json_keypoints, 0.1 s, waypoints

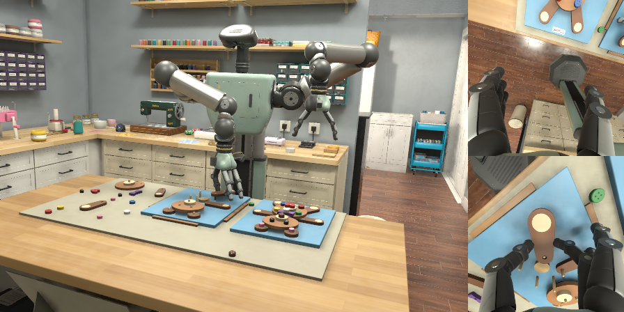R 492 33 915, -1 0 -100, 63 78 -1, 31, tips 0 -29 145, 23 78 145, 0 19 146, -23 77 145. L 373 351 1133, 0 0 -100, 0 -100 0, 126, tips 0 76 145, 23 -74 147, 0 -74 147, -23 -74 147. Base. Camera 1864 349 1324, -96 -20 -19, -21 98 4
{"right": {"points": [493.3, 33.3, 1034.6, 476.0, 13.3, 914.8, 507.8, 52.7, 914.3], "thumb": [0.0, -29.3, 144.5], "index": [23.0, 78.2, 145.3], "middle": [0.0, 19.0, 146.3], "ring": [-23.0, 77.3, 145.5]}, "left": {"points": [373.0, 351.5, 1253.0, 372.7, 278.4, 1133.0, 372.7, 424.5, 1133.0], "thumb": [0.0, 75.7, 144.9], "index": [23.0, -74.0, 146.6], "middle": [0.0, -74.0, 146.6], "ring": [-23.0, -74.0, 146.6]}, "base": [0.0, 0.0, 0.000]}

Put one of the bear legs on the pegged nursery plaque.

{"right": {"points": [493.5, 33.3, 1031.6, 480.9, 19.0, 911.7, 503.5, 47.1, 911.4], "thumb": [0.0, -12.8, 140.3], "index": [23.0, 78.1, 145.4], "middle": [0.0, -2.6, 137.8], "ring": [-23.0, 77.2, 145.5]}, "left": {"points": [372.8, 351.0, 1252.9, 372.7, 278.0, 1132.9, 372.7, 424.1, 1133.0]}, "base": [-0.5, -0.3, -0.001]}
